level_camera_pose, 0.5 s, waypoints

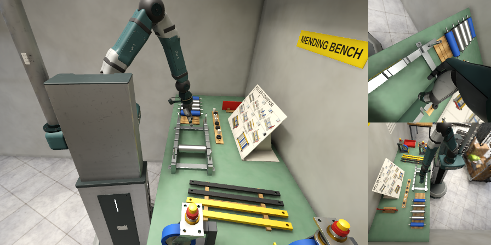R 53 555 906, 30 83 -46, 3 47 88, 27, tips 16 18 124, 15 76 126, 6 43 74. Base. Camera 654, 1 52 86, 100 -2 0
R513639477530583454503547588027t500500500i500500500m500500500 B500500500

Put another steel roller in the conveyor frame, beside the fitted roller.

R514638508532587463503538592027t500501500
